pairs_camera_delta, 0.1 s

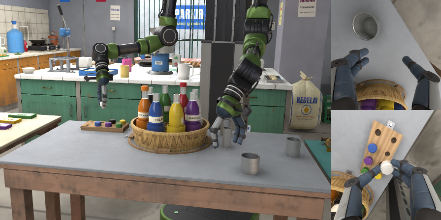R -288 -35 1600, -2 98 22, -32 -21 92, 19, tips 0 -18 144, 12 19 146, -12 19 146. L 202 103 1128, -1 97 23, -84 11 -53, 76, tips 0 47 146, 12 -46 147, -12 -46 147. Base. Camera 1210, 1 -97 -23

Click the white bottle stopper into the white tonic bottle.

R: position x=+31 y=-53 z=-24 rotation rx=+0.1 ry=-2.9 rz=-0.7 grip=-15 thumb thumb_x=+0 thumb_y=+28 thumb_z=-14 index index_x=+0 index_y=-25 index_z=-11 middle middle_x=+0 middle_y=-23 middle_z=-10 | L: position x=+0 y=+0 z=+0 grip=+1 thumb thumb_x=+0 thumb_y=+0 thumb_z=+0 index index_x=+0 index_y=+0 index_z=-1 middle middle_x=+0 middle_y=-1 middle_z=+0 | base forward=+0 left=+0 turn_left=+0.0
